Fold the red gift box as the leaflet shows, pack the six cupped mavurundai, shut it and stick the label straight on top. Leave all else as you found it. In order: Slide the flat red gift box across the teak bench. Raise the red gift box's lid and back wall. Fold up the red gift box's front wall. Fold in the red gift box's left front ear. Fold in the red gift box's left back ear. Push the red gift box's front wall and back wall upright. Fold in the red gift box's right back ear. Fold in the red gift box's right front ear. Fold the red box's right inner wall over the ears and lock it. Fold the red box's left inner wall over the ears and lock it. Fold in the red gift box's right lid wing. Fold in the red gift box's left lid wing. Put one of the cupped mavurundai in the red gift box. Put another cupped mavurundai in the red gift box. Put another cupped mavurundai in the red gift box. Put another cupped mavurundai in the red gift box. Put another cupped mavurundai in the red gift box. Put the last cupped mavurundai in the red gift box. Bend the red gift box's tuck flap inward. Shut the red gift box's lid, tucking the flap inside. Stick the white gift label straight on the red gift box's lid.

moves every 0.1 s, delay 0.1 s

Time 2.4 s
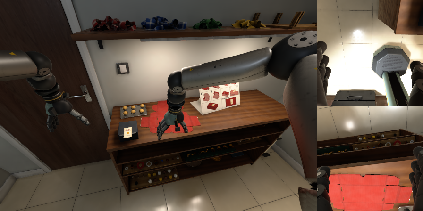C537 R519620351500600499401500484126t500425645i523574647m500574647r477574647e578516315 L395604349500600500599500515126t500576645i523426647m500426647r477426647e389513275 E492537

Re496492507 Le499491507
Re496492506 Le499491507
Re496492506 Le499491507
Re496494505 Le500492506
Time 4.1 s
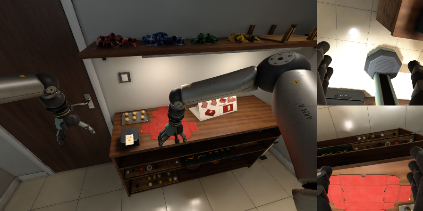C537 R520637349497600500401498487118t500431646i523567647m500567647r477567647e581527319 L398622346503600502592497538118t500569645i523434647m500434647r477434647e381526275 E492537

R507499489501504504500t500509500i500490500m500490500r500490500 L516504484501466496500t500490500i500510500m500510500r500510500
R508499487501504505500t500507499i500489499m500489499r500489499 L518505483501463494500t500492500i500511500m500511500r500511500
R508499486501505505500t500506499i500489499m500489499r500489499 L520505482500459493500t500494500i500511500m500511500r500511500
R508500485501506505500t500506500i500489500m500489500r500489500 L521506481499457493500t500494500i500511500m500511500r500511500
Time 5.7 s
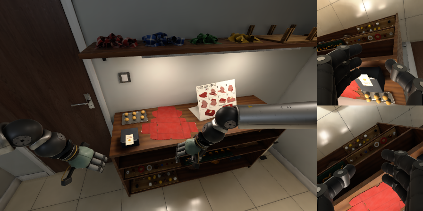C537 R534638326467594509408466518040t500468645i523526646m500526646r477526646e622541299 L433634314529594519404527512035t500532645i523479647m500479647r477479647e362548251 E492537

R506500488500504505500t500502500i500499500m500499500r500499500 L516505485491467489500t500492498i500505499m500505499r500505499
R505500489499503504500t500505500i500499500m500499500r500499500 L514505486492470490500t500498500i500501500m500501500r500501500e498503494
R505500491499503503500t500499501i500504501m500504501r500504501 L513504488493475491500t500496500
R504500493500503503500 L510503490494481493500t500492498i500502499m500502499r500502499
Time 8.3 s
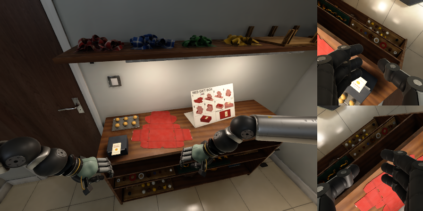C537 R537638321460591512413458525034t500473644i523525646m500525646r477525646e632546288 L442637307536590523425543450023t500521645i523480647m500480647r477480647e360552246 E492537

B538445506
B538445506
B538446506
B536449505
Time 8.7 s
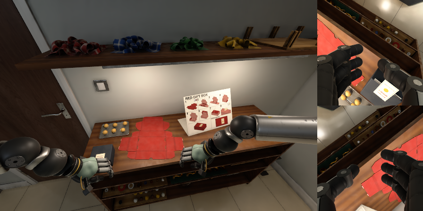C537 R537638320460591512413458525034t500473644i523525646m500525646r477525646e632546288 L442637306536591523424542450023t500521645i523480647m500480647r477480647e360552246 E492537

B533453505
B530457505
B526462504
B522469503
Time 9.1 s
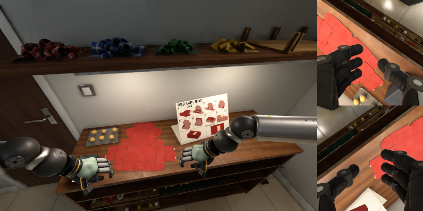C537 R537638320460591512413458525034t500473644i523525646m500525646r477525646e632546287 L442637306535591523424542450023t500521645i523480647m500480647r477480647e359552245 E492537

B517476503
B511484502
B505492501
hold
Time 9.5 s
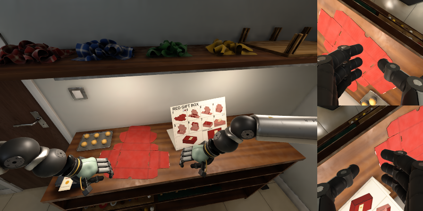C537 R536638320460591512413458525034t500473644i523525646m500525646r477525646e631546287 L442637306535591523424542450023t500521645i523480647m500480647r477480647e359552244 E492537

hold
hold
hold
hold
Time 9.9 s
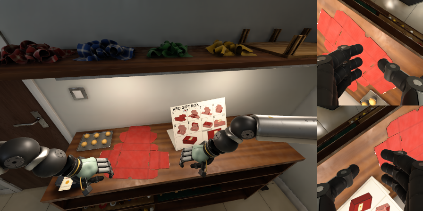C537 R537637320460591512413458525034t500473644i523525646m500525646r477525646e633546288 L443637307536590523425543450023t500521645i523480647m500480647r477480647e361552247 E492537

hold
hold
hold
hold
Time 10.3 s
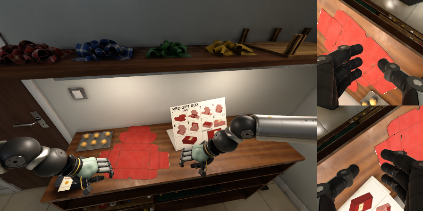C537 R537638320460591512413458525034t500473644i523525646m500525646r477525646e632546288 L442637306536591523424542450023t500521645i523480647m500480647r477480647e360552246 E492537

hold
E512511
E537534
E563559
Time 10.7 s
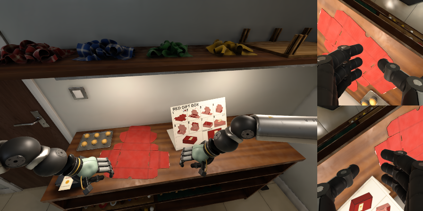C537 R538637320460591512413458526034t500473644i523525646m500525646r477525646e633546287 L443637307536590523424543451023t500521645i523480647m500480647r477480647e360552247 E492537

E573569
E560557
hold
hold
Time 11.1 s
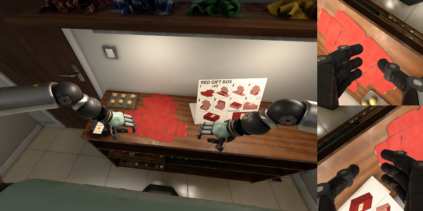C552 R562632311465591522423458548034t500473644i523525646m500525646r477525646e644540253 L467632324541591512414543473023t500521645i523480647m500480647r477480647e371546289 E508552

hold
hold
hold
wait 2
R492511521501502501500 L501509520500501499500
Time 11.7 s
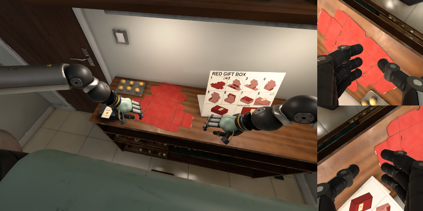C555 R566631308466591524426458553034t500473644i523525646m500525646r477525646e645539246 L472631326541591510412543478023t500521645i523480647m500480647r477480647e375545297 E511555

R485522543501504501500 L503519540500503498500
R482527552501504501500 L502524550500504498500
R481527553502504502500e478510547 L501523551501504499500
R482526549502505502500e475511544 L501521547501503499500e522505523
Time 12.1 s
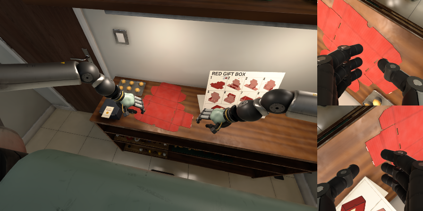C555 R561639324466590527429457555034t500473644i523525646m500525646r477525646e639541263 L473638341544590508412544481023t500521645i523480647m500480647r477480647e379548303 E511555

R482525547503505502500 L501520545501503498500e523505521
R482524549503505502500 L501520545501503498500e526508523
R483525550502504502500 L501521546501503498500e529512524
R482526551502504502500 L502522548501503498500e533511523
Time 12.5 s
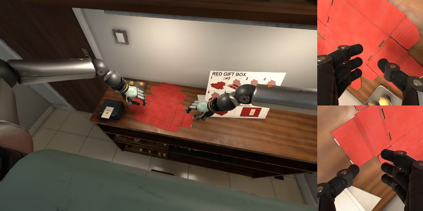C555 R552650345465588531434453559034t500473644i523525646m500525646r477525646e628547280 L474648362546589506412546486023t500521645i523480647m500480647r477480647e389551312 E511555

R483524547502504501500 L502522548501503498500
R489514528502503501500 L502522548501503498500
R497504508 L501520544501503499500
L501510525
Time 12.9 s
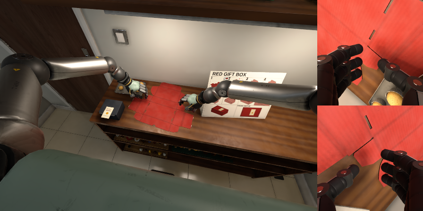C555 R545660364465587534438451562034t500473644i523525646m500525646r477525646e615556291 L474658382549587504414549491023t500521645i523480647m500480647r477480647e405557321 E511555

L501501507
hold
hold
R499505499 L500506499
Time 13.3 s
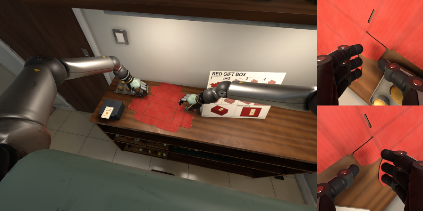C555 R545660364464587535439450561034t500473644i523525646m500525646r477525646e615556291 L474661390549587503413549492023t500521645i523480647m500480647r477480647e412559325 E511555

R499512499 L501512499
R499515499 L501515497
R499513498 L501513496
R498506496 L503507491
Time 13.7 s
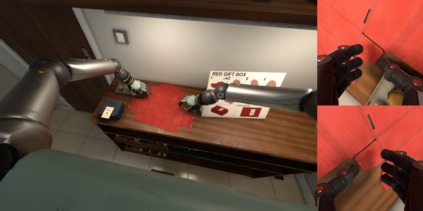C555 R545664364464587535439450561034t500473644i523525646m500525646r477525646e614559292 L475666389549587504413549492023t500521645i523480647m500480647r477480647e413562325 E511555

R498501494t500499501 L506501486
R501501491 L507500482
R505501490 L508500480
R510501489t500497501 L510500478t500501500
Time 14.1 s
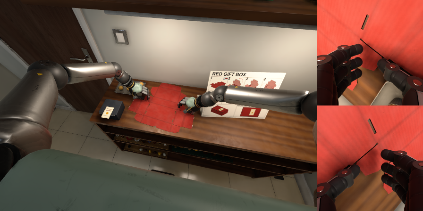C555 R544666362465587535439450561033t500475644i523525646m500525646r477525646e614560291 L477668385549587504413549492023t500521645i523480647m500480647r477480647e411563324 E511555

R512500489t500496501 L511500476e493499497
R513500488e509497493 L512500476e494499497
R514501488t500495501e509497493 L512501477t500502501e495501497
R514501488 L511501477e496502498
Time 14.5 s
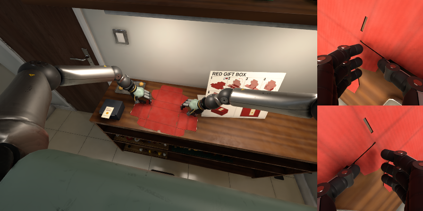C555 R549666358465587535439450561033t500475644i523525646m500525646r477525646e619559288 L481667376549587504413549492023t500521644i523480647m500480647r477480647e406562322 E511555

R514501488t500495502 L510501476
R514501488t500495502 L511501476
R515501488 L511501476
R514501487t500494501 L510501477t500502501
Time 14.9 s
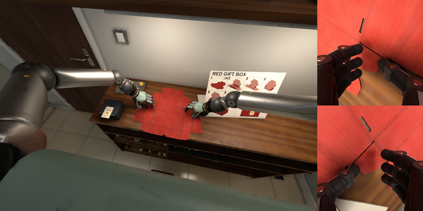C555 R555665354465587535439450561033t500474645i523525646m500525646r477525646e624557284 L485667366549587504413549492023t500521645i523480647m500480647r477480647e403562320 E511555

R514502488t500494501 L509501478
R509502492 L506501486
Rt500493501
Lt500503501
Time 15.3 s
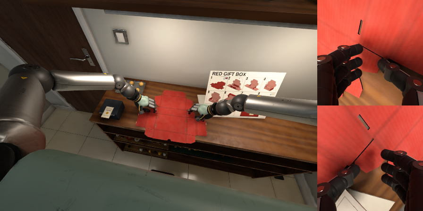C555 R560665350464586536439450561033t500474645i523525646m500525646r477525646e627557280 L489667359549587504413549492023t500521645i523480647m500480647r477480647e401563319 E511555

hold
R499500497500499500500t500492502 L499499501501500499500
R492491490501496498500 L495492511503499495500
R482483481503492495500e500487502 L492484522505499489500t500503501
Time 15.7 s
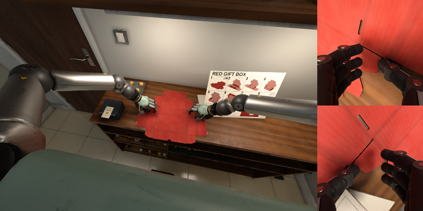C555 R560665350464586535439450561034t500473645i523525646m500525646r477525646e628557279 L489667359550587504414550493024t500521645i523480647m500480647r477480647e401563319 E511555

R470485471506488492500t500498500e496489506 L492484525507498482500t500500501
R462495462506486491500t500503499e491496511 L493489523510497478500t500499500
R458500458506485490500t500505499 L495493522512497476500t500498499
R459500458507484490500e488513512 L497494523512497474500
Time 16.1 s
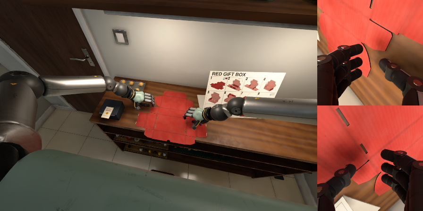C555 R548661338467588536425453546040t500468646i523525646m500525646r477525646e626553281 L486661369568572515428569496025t500523646i523480647m500480647r477480647e393566313 E511555

R460500459507483490500e484517514 L498495524512497474500
R461501459506484490500e476513522 L499496521512497476500
R461501459506485491500e467510527 L499497512508498484500
R464503461506485491500e463511527
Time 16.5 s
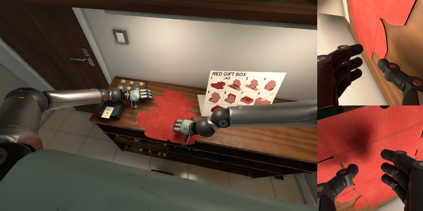C555 R531661320472588537410462521036t500472645i523525646m500525646r477525646e619559288 L486659380588539528457590508024t500522645i523480647m500480647r477480647e392579307 E511555

R473507471505489493500e469514520
R484512482503494496500e479514511
R494511491501497498500
R499507497
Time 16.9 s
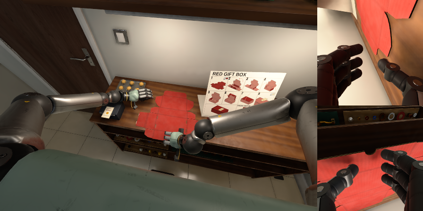C555 R519665307475588539404471504036t500472645i523525646m500525646r477525646e606564297 L486659381590534529462592510024t500522645i523480647m500480647r477480647e394582306 E511555

R501505500
R501506499
hold
hold
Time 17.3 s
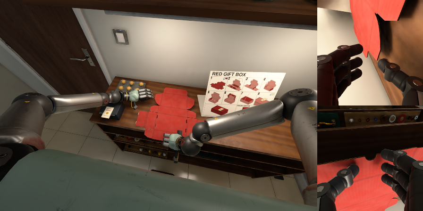C555 R519668307475588539404472503035t500473645i523525646m500525646r477525646e604567297 L486659381589534529462592510024t500522645i523480647m500480647r477480647e393582306 E511555

hold
hold
hold
L501499499
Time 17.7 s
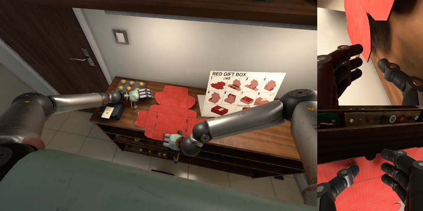C555 R519668307475588539404472503035t500473645i523525646m500525646r477525646e605567297 L486659381589534529462592510024t500522645i523480647m500480647r477480647e393582306 E511555

Rt500499500 L502499499
hold
L501498499
hold
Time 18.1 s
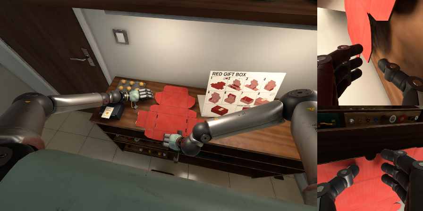C555 R519668307475588539404472503034t500473645i523525646m500525646r477525646e605567297 L486659381589534529462592510024t500522645i523480647m500480647r477480647e394582306 E511555

Rt500499500
L508503498500501501500
L522510495500502504500
L534511493500503504500
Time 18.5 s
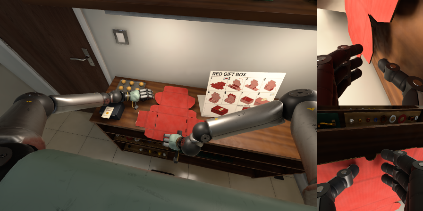C555 R519668307475588539404472503035t500473645i523525646m500525646r477525646e605567297 L488660380589535529461592510024t500522645i523480647m500480647r477480647e394582307 E511555

L539505493500501501500
L539500493500500498500e520509509
L540499491500500497500
R500499500 L530499494501500498500
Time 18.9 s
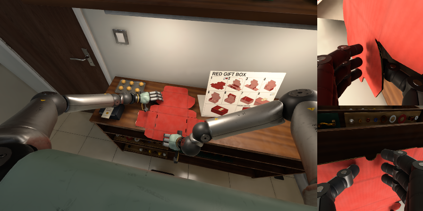C555 R519668307475588539404472503034t500473644i523525646m500525646r477525646e605567297 L505662378590535527461591511024t500522645i523480647m500480647r477480647e402585311 E511555

R500496500 L515499496
R500494499t500498501 L503497498503501500500
R500493499 L500494498506503501500
R500493499t500500501 L499492497509505501500
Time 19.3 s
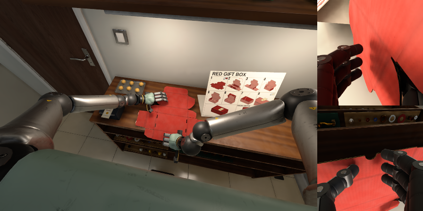C555 R519666307475588539404472503036t500472645i523525646m500525646r477525646e605565297 L511661376590533526462591516024t500522645i523480647m500480647r477480647e406587312 E511555

R500493499t500501500 L500491497510505501500
R502493507 L500492496510505502500
R506493522e506487500 L500492497510505502500
R508495535505505499500e500491502 L500493498508504501500
